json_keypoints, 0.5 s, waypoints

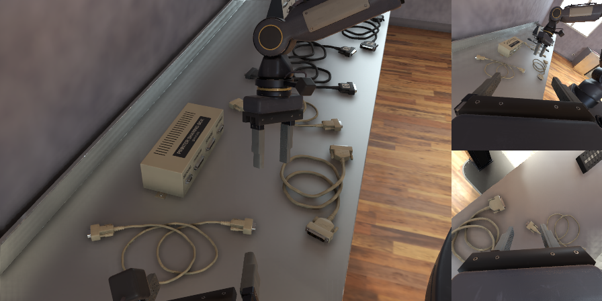R 488 -177 166, -14 38 -91, 58 78 24, 56. L 485 194 274, 20 -92 -34, -89 -31 33, 110. Camera 352 499 711, 25 -75 -61, -95 -33 1
{"right": {"points": [504.6, -222.7, 275.7, 466.0, -206.3, 157.0, 510.1, -146.9, 175.4]}, "left": {"points": [461.3, 303.9, 315.0, 427.1, 173.3, 295.4, 543.1, 213.9, 253.0]}}

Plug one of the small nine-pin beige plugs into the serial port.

{"right": {"points": [543.4, -145.8, 215.5, 529.7, -178.7, 94.8, 529.6, -102.6, 98.1]}, "left": {"points": [461.3, 304.5, 314.8, 427.0, 173.9, 295.2, 543.1, 214.4, 252.9]}}
